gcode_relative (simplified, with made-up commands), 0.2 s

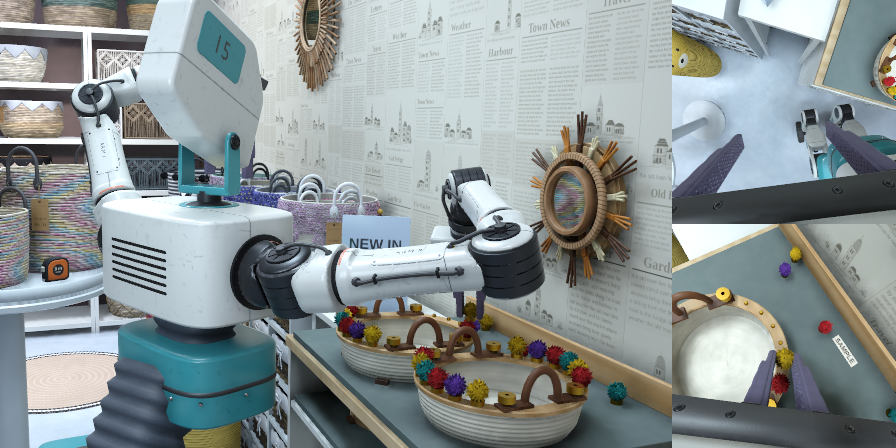R 464 -267 929, 35 18 -92, 45 -89 0, 25. L 327 296 1156, 0 0 -100, 0 -100 0, 128. Base. Camera -646 -1027 1274, 70 70 -14, 71 -70 2

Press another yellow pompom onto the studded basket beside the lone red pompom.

T1 G91 G1 X-1.6 Y-1.6 Z-5.6 A0.0 B0.0 C0.0 S0.0
